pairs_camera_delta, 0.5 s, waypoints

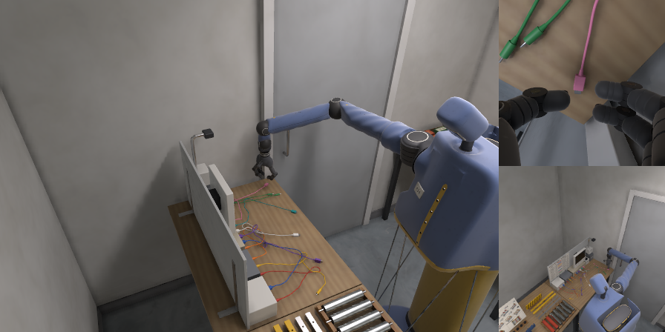R 99 70 2245, 4 77 63, -84 -32 45, 26, tips 0 -25 159, 15 24 161, -15 24 160. Base. Camera 1389, -3 -83 -56

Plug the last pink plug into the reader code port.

position x=+2 y=+58 z=+41 rotation rx=+0.7 ry=+0.4 rz=+0.2 grip=+1 thumb thumb_x=+0 thumb_y=+0 thumb_z=+0 index index_x=+0 index_y=+0 index_z=+0 middle middle_x=+0 middle_y=+0 middle_z=+0 | base forward=+0 left=+0 turn_left=+0.0
